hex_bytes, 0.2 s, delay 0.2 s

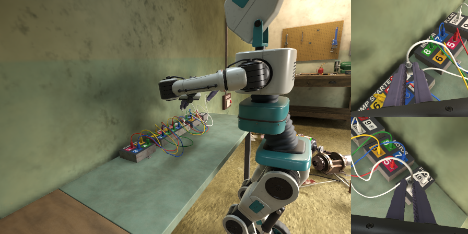R 242 277 1480, -68 73 0, -12 -12 99, 13. L 31 275 1234, -28 65 71, 96 12 27, 13. Base. Camera 450, -2 27 96, 100 7 0

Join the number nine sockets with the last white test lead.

79587090883C870858FF47997A79397C38587A2FF5800800800
